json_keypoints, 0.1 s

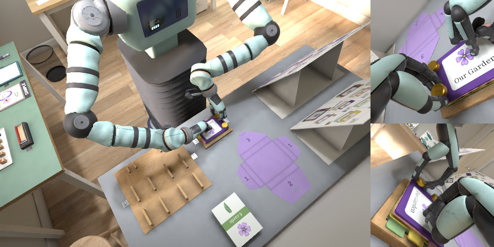R 386 -54 32, 4 42 -91, 8 90 42, 0, tips 18 37 68, 14 43 105, 5 37 63. L 357 26 41, 0 0 -100, -98 -21 0, 18, tips 13 -23 105, 20 -54 106, 6 -54 105. Base. Camera 714 -304 819, -45 22 -86, 57 82 -9
{"right": {"points": [381.1, -104.9, 140.8, 385.0, -63.2, 27.9, 386.6, -45.1, 36.4], "thumb": [17.9, 37.2, 67.6], "index": [14.0, 42.6, 105.3], "middle": [5.2, 36.5, 62.5]}, "left": {"points": [357.2, 26.0, 161.0, 338.5, 22.2, 40.9, 376.1, 30.2, 41.0], "thumb": [13.5, -22.7, 104.9], "index": [20.1, -53.7, 105.5], "middle": [5.5, -53.7, 105.3]}, "base": [0.0, 0.0, 0.000]}

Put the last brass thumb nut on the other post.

{"right": {"points": [380.9, -104.5, 138.7, 384.7, -63.1, 25.7, 386.3, -45.1, 34.1], "thumb": [18.2, 37.8, 67.7], "index": [14.0, 45.8, 105.3], "middle": [5.3, 36.3, 62.8]}, "left": {"points": [356.9, 26.3, 158.5, 345.7, 24.0, 38.5, 368.4, 28.8, 38.6], "thumb": [13.5, -28.7, 102.9], "index": [20.1, -50.7, 104.5], "middle": [5.4, -50.2, 104.1]}, "base": [-0.1, -0.1, 0.000]}
